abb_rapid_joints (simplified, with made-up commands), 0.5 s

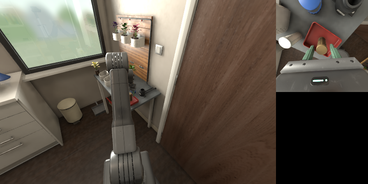R joints 3 56 62 0 61 -155, 681 -93 81, 0 0 -100, -47 -89 0, 54. Torso joints 421. Camera -83 -17 715, 77 -15 -62, -20 -98 0
MoveAbsJ [2.5,56.2,62.2,0.0,61.4,-154.8], v10, fine, tool0;
g_MoveTo 54.1;
Set_torso [420.6];

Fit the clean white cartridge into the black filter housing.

MoveAbsJ [-0.6,55.9,52.0,0.0,71.8,-151.7], v200, fine, tool0;
g_MoveTo 64.1;
